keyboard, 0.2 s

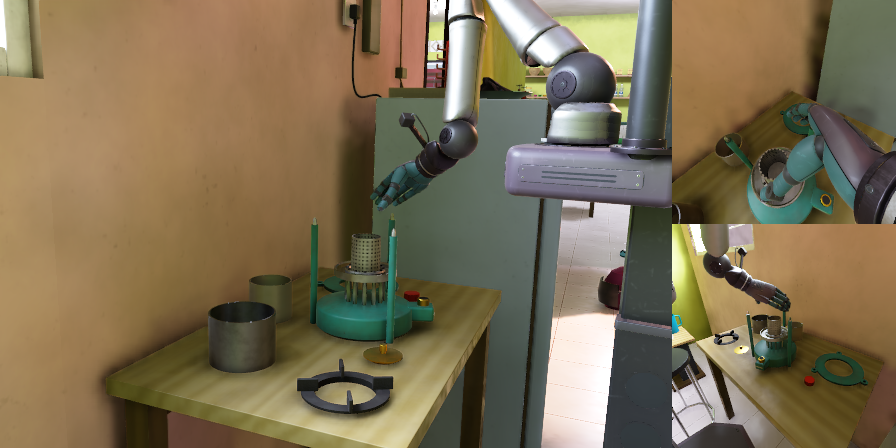R 96 189 1317, -65 76 -1, -2 -1 100, 96, tips 15 -21 119, 21 114 119, 4 115 121, -13 115 116, -28 112 97. Base. Camera 470, 0 18 98, 100 -2 0

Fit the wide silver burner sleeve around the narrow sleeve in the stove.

> a17 r8 w19 k1 q4 j6
